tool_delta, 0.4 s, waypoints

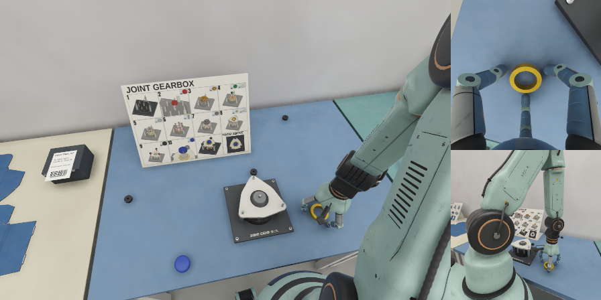R 307 681 262, 0 100 0, -35 0 94, 70, tips 0 -43 147, 37 21 147, -37 21 147. Base. Camera 700, 0 80 60, 100 0 0

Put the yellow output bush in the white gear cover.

R500500500499500500491t500506500i496498500m505498500 B500500500
